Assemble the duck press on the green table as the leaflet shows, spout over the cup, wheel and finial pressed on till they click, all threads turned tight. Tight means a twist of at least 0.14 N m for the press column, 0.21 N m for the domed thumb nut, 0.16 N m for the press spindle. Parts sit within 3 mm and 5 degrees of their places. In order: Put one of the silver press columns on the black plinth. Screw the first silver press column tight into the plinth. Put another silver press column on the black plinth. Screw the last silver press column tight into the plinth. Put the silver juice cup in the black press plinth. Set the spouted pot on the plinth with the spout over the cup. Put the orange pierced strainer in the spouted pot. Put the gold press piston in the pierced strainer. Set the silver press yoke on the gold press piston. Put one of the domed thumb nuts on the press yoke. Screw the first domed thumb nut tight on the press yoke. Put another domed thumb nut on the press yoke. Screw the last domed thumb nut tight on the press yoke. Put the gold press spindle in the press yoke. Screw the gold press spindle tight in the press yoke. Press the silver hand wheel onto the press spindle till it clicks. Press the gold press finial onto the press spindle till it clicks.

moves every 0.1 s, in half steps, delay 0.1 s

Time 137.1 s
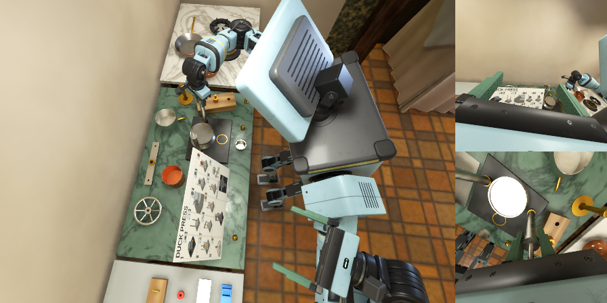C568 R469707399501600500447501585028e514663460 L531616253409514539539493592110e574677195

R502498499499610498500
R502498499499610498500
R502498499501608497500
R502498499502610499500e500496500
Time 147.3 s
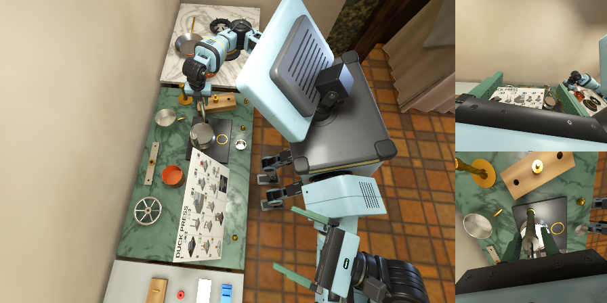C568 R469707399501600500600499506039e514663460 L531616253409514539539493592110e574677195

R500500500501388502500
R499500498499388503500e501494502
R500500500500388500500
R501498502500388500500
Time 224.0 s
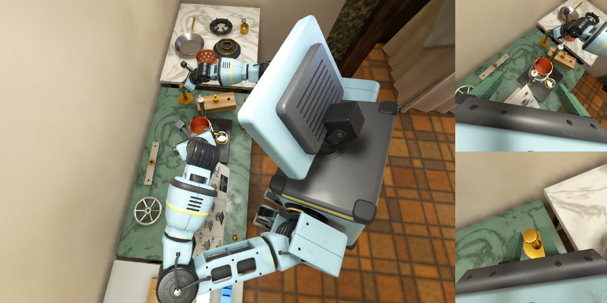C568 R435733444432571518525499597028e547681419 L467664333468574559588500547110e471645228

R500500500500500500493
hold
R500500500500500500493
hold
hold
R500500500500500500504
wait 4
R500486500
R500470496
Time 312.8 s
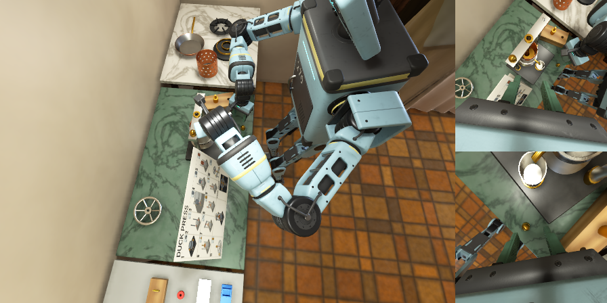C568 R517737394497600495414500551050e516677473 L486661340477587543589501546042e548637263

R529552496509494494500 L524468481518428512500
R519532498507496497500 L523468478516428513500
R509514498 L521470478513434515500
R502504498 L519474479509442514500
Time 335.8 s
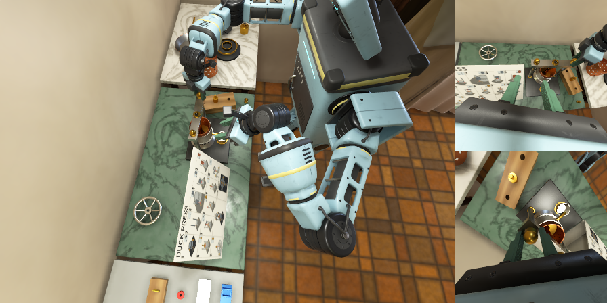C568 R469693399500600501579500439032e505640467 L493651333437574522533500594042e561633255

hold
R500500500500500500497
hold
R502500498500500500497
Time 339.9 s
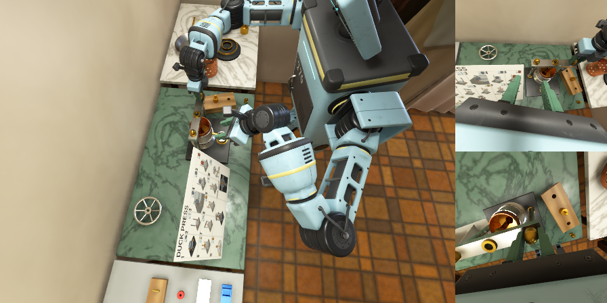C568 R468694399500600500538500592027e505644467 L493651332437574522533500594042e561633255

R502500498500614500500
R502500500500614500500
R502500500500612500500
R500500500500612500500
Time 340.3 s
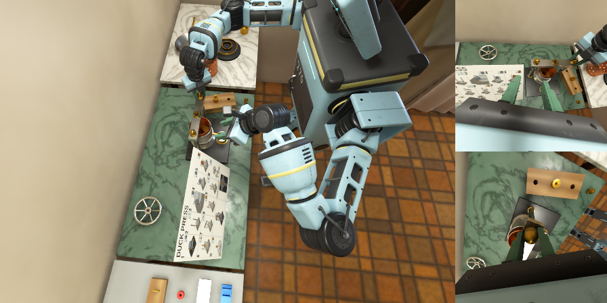C568 R469694399500600501591500541027e505645466 L493651333437574522533500594042e561633255

R500500498500590500500
R500500498500548500500
hold
hold
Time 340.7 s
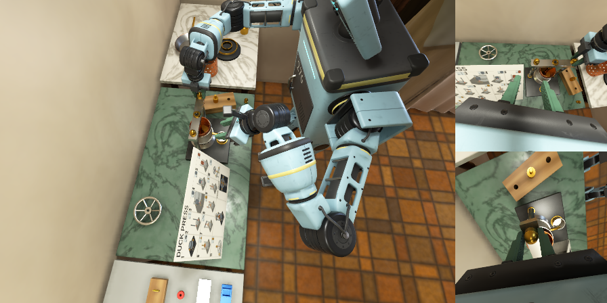C568 R469694399500600501598500479027e505646466 L493651333437574522533500594042e561633255

R502500500500498500512
hold
hold
hold
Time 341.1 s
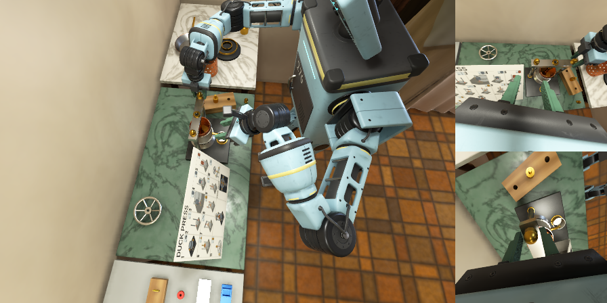C568 R469694399500600501598500480039e505646466 L493651332437574522533500594042e561633255

R500500500500496500500
R498500500500458500500
R498500500500414500500
R500500500500392500500
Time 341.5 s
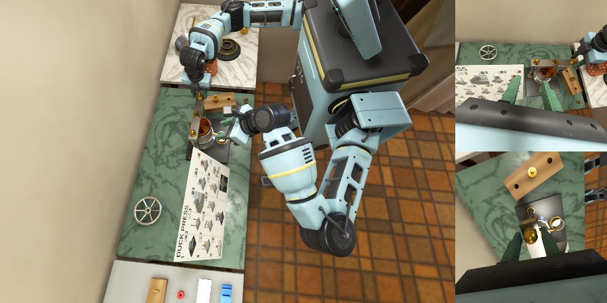C568 R469694399500600501600500502039e505645466 L493651333437574522533500594042e561633255

R500500500500388500500
R500500500500386500500
R500500500500386500500
R500500500500388500500
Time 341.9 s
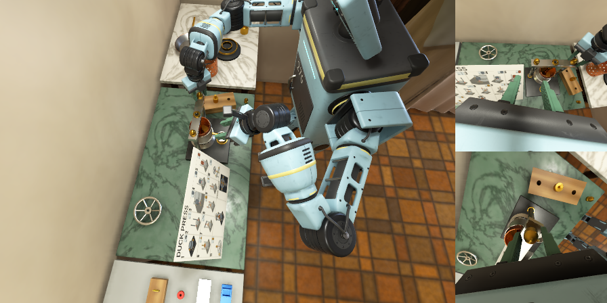C568 R469694399500600501572500569039e505644466 L493651333437574522533500594042e561633255

R500500500500388500500
R500500500500388500500
R500500500500388500500
R500500500500386500500
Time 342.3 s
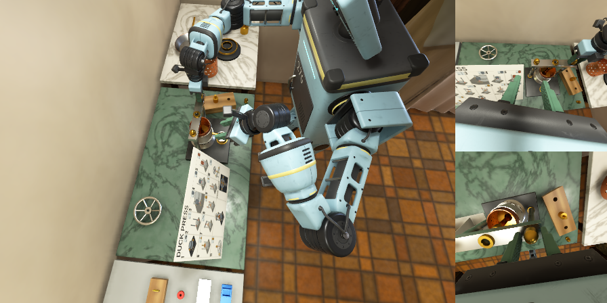C568 R469694399500600501485499599039e505643466 L493651333437574522533500594042e561633255

R500500500500388500500
R500500500500388500500
R500500500500388500500
R500500500500388500500
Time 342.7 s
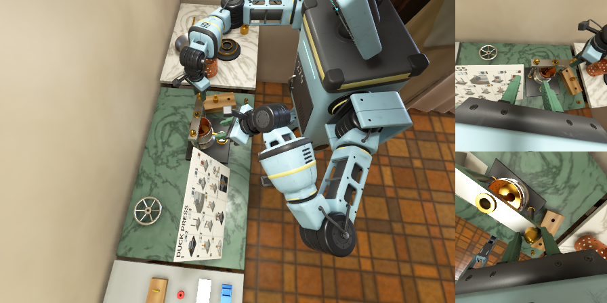C568 R469694399500600501422499562039e505642467 L493651333437574522533500594042e561633255

R500500500500388500500
R500500500500386500500
R500500500500388500500
R500500500500388500500
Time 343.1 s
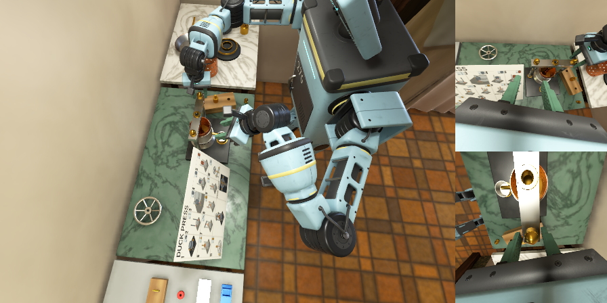C568 R469694399500600500404500471039e505641467 L493651333437574522533500594042e561633255

R500500500500386500500
R500500500502386500500
R500500500502388500500
R500498500500388498500
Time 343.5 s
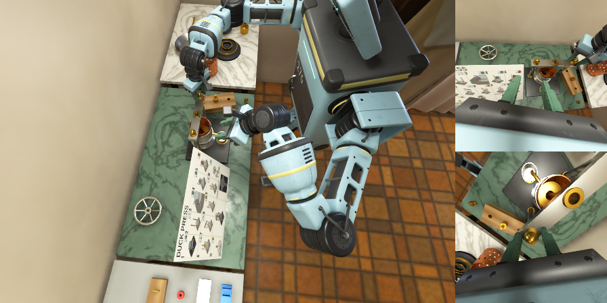C568 R469694399499600501459501409039e505640467 L493651333437574522533500594042e561633255

R500500500500388498500
R500500500500388500500
R500500500500388500500
R500500500500388500497
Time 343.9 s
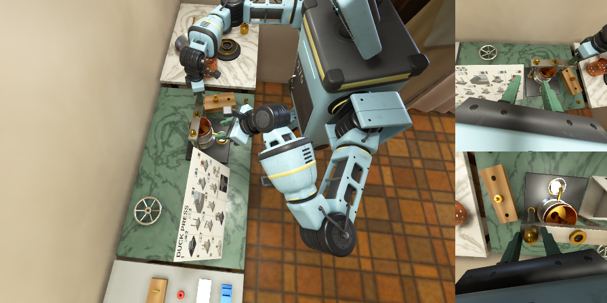C568 R469694399500600501541501409039e505640467 L493651333437574522533500594042e561633255

R500500500500416500500
R500500500500462500497
hold
R500500500500500500497
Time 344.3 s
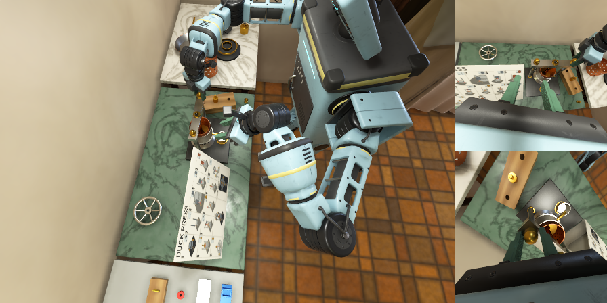C568 R469694399500600500579500439033e505640467 L493651333437574522533500594042e561633255

hold
R500500500500500500497
hold
R500500500500502500497
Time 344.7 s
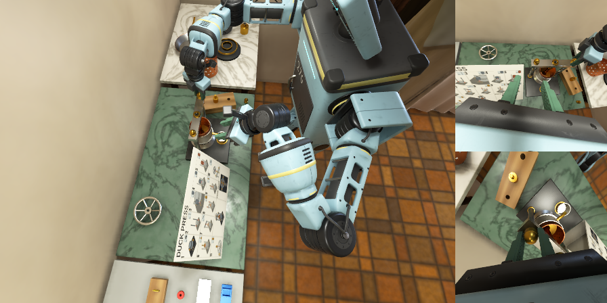C568 R469694399500600500579500439027e505640467 L493651333437574522533500594042e561633255

hold
R502500498500500500497
R502500498500528500500
R500500498500576500500
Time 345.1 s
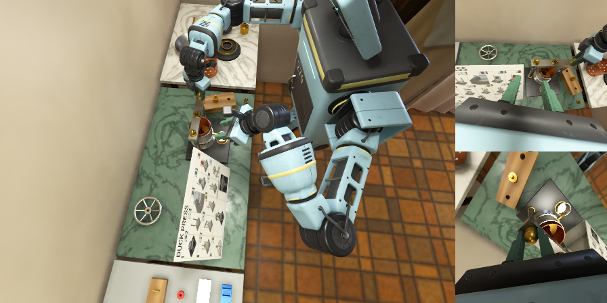C568 R469694399500600500579501439026e505640467 L493651333437574522533500594042e561633255

R500502498500604500500
R502502500500610500500
R502502500500614500500e500496500
R500502500500614500500
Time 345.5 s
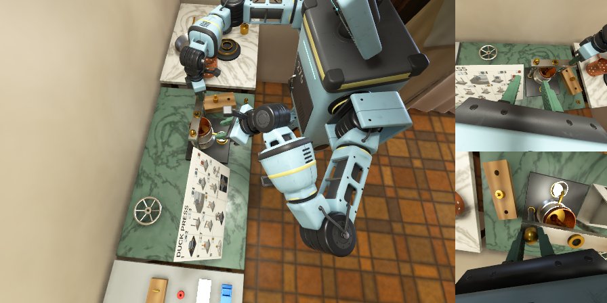C568 R469694399500600501522501402026e505640467 L494651333437574522533500594042e561633255

R500502500500612500500
R500502500500612500500
R500502500500614500500
R502502500500614500500
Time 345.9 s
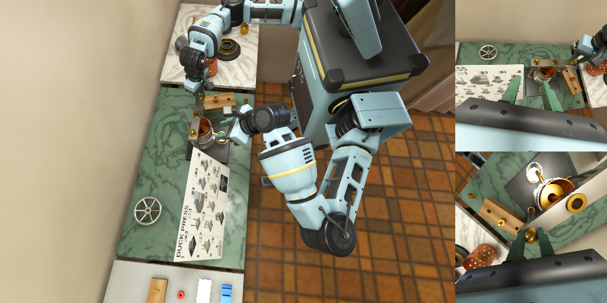C568 R468694399500600501433501426026e505640466 L493651333437574522533500594042e561633255

R502502500500612500500
R500502500500612500500
R500502500500614502500
R502502500500612502500
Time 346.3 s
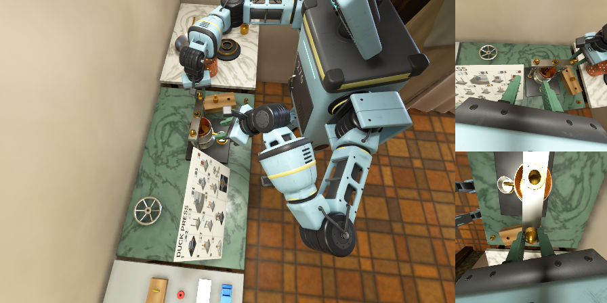C568 R468694399500600501400500491026e505641466 L493651333437574522533500594042e561633255

R502500500500612500500
R502500500500614500500
R502500500500614500500
R502500500500612500500
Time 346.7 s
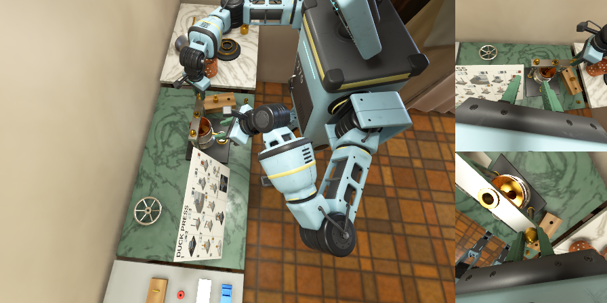C568 R468694399500600501436499577026e505642466 L493651333437574522533500594042e561633255

R502500500500612500500
R502500500500612500500
R502500498500612500500
R502500498500612500500
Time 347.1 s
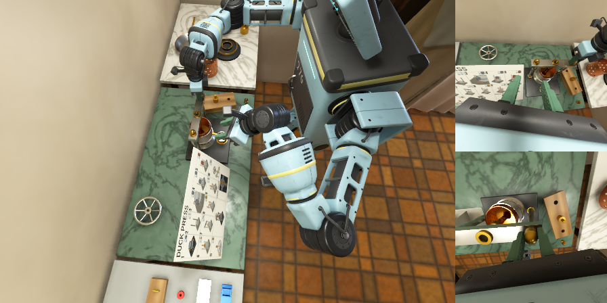C568 R468694399500600501516499599026e505643466 L493651333437574522533500594042e561633255

R502500500500614500500
R502500500500614500500
R500500500500612502500
R500500498500612502500
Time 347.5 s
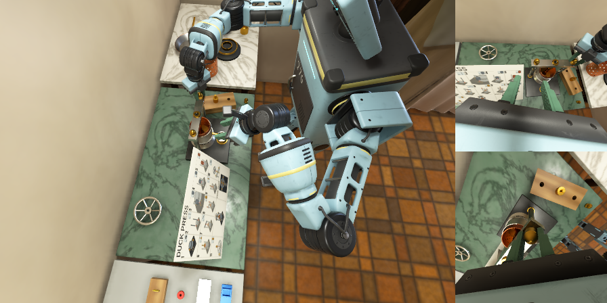C568 R469694399500600501579499561026e505644466 L493651333437574522533500594042e561633255

R500500498500612500500
R500500500498596500500
R502500500500552500500
hold
